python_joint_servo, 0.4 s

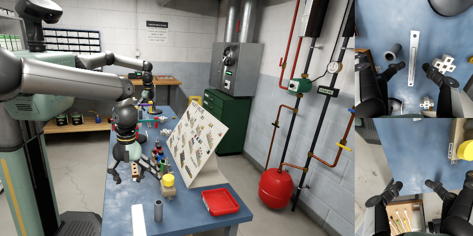R joints 116 54 -122 110 -74 10 132, 494 -317 120, 1 0 -100, 98 19 1, 49, tips 0 -34 144, 23 103 129, 0 32 146, -23 103 129. L joints 125 79 -134 91 -80 6 -66, 437 567 89, 0 -1 -100, 97 24 0, 37, tips 0 28 145, 23 -99 132, 0 -27 147, -23 -100 131. Torso joints 740. Base. Camera 641 -896 564, 1 94 -35, 100 0 5
right.servo_j([2.020, 0.941, -2.134, 1.922, -1.298, 0.169, 2.309])
right.gripper.move(0.049)
right.move_thumb(0.000, -0.034, 0.144)
right.move_index(0.023, 0.103, 0.129)
right.move_middle(0.000, 0.032, 0.146)
right.move_ring(-0.023, 0.103, 0.129)
left.servo_j([2.177, 1.381, -2.339, 1.592, -1.395, 0.112, -1.156])
left.gripper.move(0.037)
left.move_thumb(0.000, 0.028, 0.145)
left.move_index(0.023, -0.099, 0.132)
left.move_middle(0.000, -0.027, 0.147)
left.move_ring(-0.023, -0.100, 0.131)
torso.move(0.740)
base.move(0.000, 0.000, 0.000)

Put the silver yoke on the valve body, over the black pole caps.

right.move_middle(0.000, 0.033, 0.146)
right.move_ring(-0.023, 0.102, 0.129)
left.servo_j([2.159, 1.392, -2.321, 1.588, -1.398, 0.100, -1.167])
left.move_index(0.023, -0.103, 0.129)
left.move_middle(0.000, -0.026, 0.147)
left.move_ring(-0.023, -0.104, 0.128)
